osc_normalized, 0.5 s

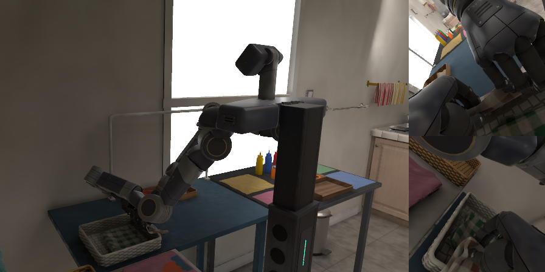R 332 310 81, 2 13 -99, 14 98 14, 0, tips 16 43 122, 21 59 125, 4 58 125, -13 53 122, -28 55 109. L 450 296 80, -1 -15 -99, 14 98 -15, 0, tips 16 -44 122, 21 -59 125, 4 -60 124, -12 -55 122, -28 -57 109. Base. Camera -634 997 706, 68 -70 -22, -71 -70 4

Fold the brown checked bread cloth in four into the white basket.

[0.022, 0.165, -0.022, 0.010, -0.007, 0.002, 1.00, 0.000, 0.000, 0.000, 0.000, 0.000, 0.000, 0.000, 0.000, 0.000, 0.000, 0.000, 0.000, 0.000, 0.000, 0.000, 0.023, 0.158, -0.033, -0.017, 0.005, -0.001, 1.00, 0.000, 0.000, 0.000, 0.000, 0.000, 0.000, 0.000, 0.000, 0.000, 0.000, 0.000, 0.000, 0.000, 0.000, 0.000, 0.000, 0.000, 0.000]
